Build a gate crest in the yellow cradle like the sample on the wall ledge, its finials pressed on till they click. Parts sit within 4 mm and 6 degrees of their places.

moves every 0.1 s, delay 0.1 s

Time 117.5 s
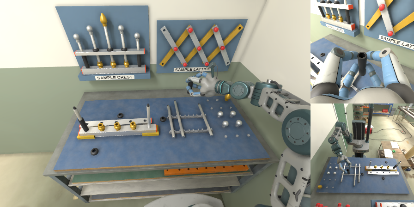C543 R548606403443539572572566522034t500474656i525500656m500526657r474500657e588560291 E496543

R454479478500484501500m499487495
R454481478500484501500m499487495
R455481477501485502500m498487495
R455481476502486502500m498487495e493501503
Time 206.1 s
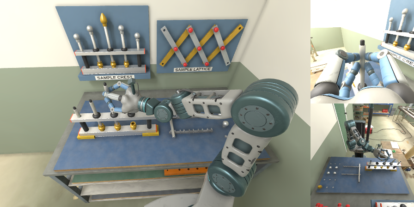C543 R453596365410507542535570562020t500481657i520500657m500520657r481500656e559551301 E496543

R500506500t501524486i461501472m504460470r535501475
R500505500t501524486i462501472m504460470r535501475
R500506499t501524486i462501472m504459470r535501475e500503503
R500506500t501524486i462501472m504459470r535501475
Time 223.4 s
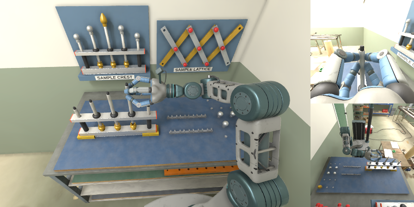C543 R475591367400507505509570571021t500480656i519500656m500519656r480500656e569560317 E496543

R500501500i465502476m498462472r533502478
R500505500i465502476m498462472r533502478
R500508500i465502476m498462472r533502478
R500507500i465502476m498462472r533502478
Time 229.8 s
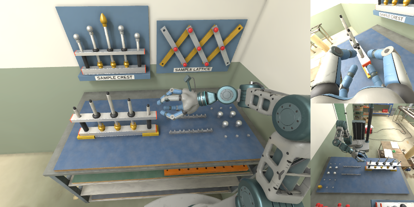C543 R515611366414546523551580532047t500467657i533500657m500533658r467500658e583555297 E496543

R547505500482517481500
R547508501483517481500e501498482
R548511501484517481500
R549514501485517481500
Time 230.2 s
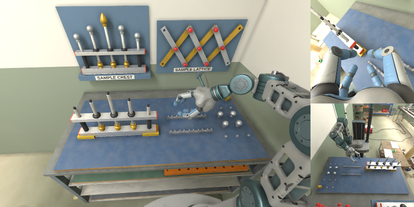C543 R536615366436572527574567496047t500467657i533500657m500533658r467500658e583552286 E496543

R548518501488517482500
R547521500490517483500
R546525498493515484500
R543529496496514486500
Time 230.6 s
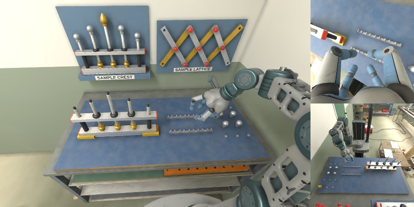C543 R558623365463589526583544466047t500467657i533500657m500533658r467500658e583551282 E496543

R540531493499512488500
R537531491500511489500
R533526490502509491500
R528519491503507493500
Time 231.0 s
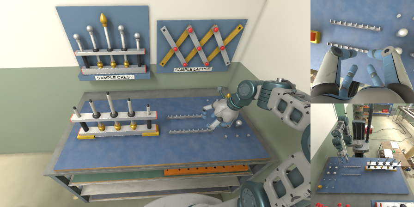C543 R576637362484594529581530450047t500467657i533500657m500533658r467500658e582551275 E496543

R530512497504506495500
R534508505505505496500
R538509513505505496500
R540510518506505497500e511503513
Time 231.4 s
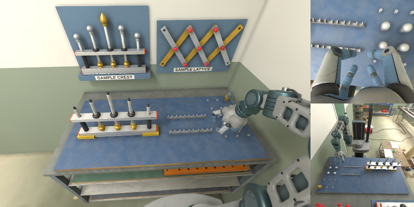C543 R589641362491593535579528445047t500467657i533500657m500533658r467500658e583551274 E496543

R536511519506505498500e513505515
R529511517505504499500
R518509513504502499500
R510508509
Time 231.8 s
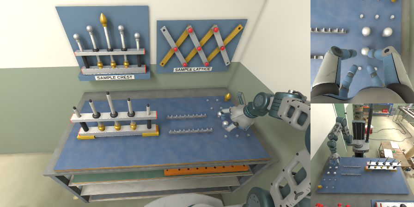C543 R603645370495591542576531442047t500467657i533500657m500533658r467500658e588552281 E496543

R505504504
hold
hold
hold
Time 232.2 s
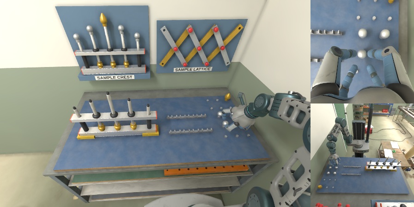C543 R605647371496590543576531443047t500467657i533500657m500533658r467500658e589553283 E496543

R500500500
R500501501
R500505503500501500500
R499510506
R498517508
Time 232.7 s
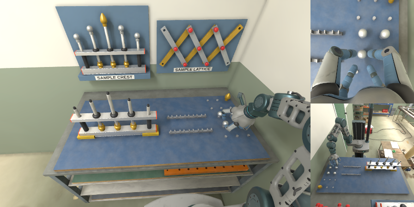C543 R605647372496590544576531443047t500467657i533500657m500533658r467500658e589553284 E496543

R498521510
R499518509
R500513507501500499500
R500506503
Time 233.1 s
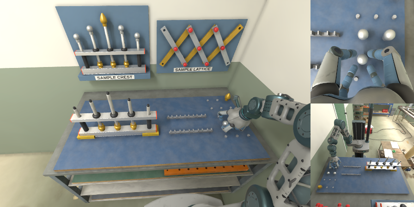C543 R604655376496590543575531442047t500467657i533500657m500533658r467500658e590555290 E496543

R499502500
hold
R500500500
Rt500505500i496500500m500494499r505500500
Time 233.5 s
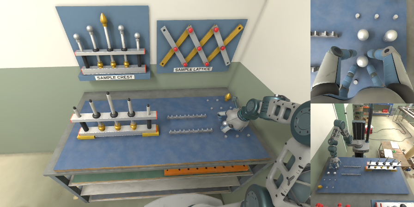C543 R604657376497590544576531442047t500467657i533500657m500533658r467500658e590556292 E496543

hold
Rt500505500m500494500r505500500
Rt500505500i496500500m500495500r505500500
Rt500505500i496500500m500496500r505500500
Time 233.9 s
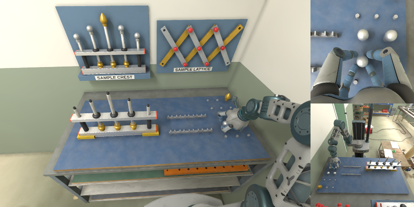C543 R604657377497590544576531442036t500472657i529500657m500527657r472500658e591556292 E496543

Rt500505500m500495500r505500500
Rt500505500i496500500m500495500r505500500
Rt500500499i496500501m500499500r501500500
Rt500499500
Rt500502499i499500500m500496499r503500499
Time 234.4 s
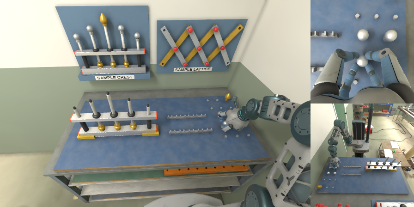C543 R604657377497590544576531442030t500476658i524500658m500524658r476500658e591556292 E496543

Rt500508498i494500497m500489496r511500496
Rt500511496i488500493m500484493r516500493
R500499500i487500494
R500493500i488500494m500485493
R500487501m500485493r515500493
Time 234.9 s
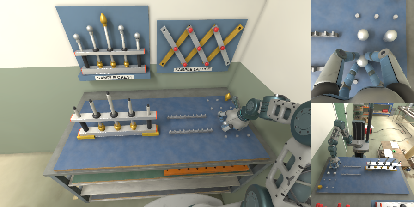C543 R604656376497590544576531442027t500478657i523500657m500523658r477500658e590556292 E496543

R498484503t500510496
R495485506
R488486513
R481486521500499500500
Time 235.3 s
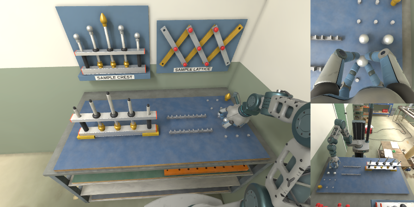C543 R603650378497590544576531442026t500478657i523500657m500523658r477500658e589554290 E496543

R473485529
R467484534500498500500
R463482536500497500500
R460482537500497500500
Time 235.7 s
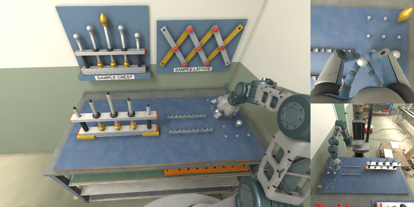C543 R591644391496590544577531444026t500478657i523500657m500523658r477500658e585555296 E496543

R459483536500497500500
R458483534500497500500
R456482532500497500500
R455483530500497500500e483507525
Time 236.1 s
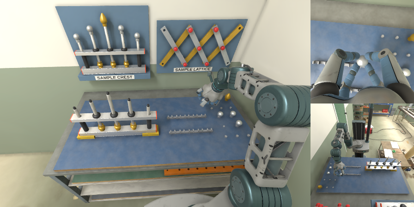C543 R573636406494590543579531448026t500478657i523500657m500523658r477500658e578556307 E496543

R454483528500496500500
R454482526500496500500
R452482524500496500500
R450482522500496500500i489501496m501484493
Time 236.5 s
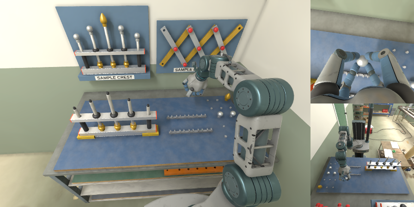C543 R553629417491590542582530452026t500478657i523500657m500523658r477500658e570559318 E496543

R450481519501496500500t500511495i488501495m501483492r516501492
R449481516501496500500t500512494i487501494m501481491r518501491
R448482512500496500500t500513494i485501493m501480490r519501490
R447482509500496500500i485501493m501480490
